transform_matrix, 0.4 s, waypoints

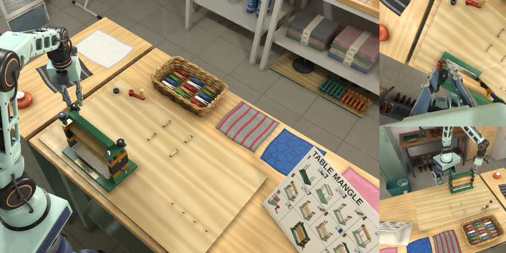R 432 71 229, -1 -1 -100, 44 -90 0, 29. Base. Camera -270 -619 1253, 58 20 -79, 37 -93 3
matrix: 0.896 0.445 -0.005 0.432 0.445 -0.896 -0.006 0.071 -0.008 0.003 -1.000 0.229; gripper: 0.029
base: 0.000 0.000 0.000

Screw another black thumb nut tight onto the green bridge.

matrix: 0.826 0.563 -0.002 0.414 0.563 -0.826 -0.007 0.064 -0.005 0.005 -1.000 0.229
